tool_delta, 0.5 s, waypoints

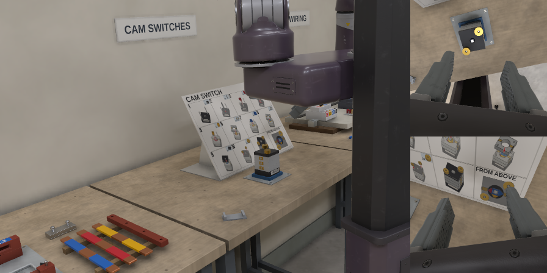R 301 306 1441, -71 67 23, 30 -1 96, 66. L 162 202 1257, 1 100 1, 93 -1 36, 60. Base. Camera 466, -2 25 97, 100 8 0

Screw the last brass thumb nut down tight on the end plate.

done
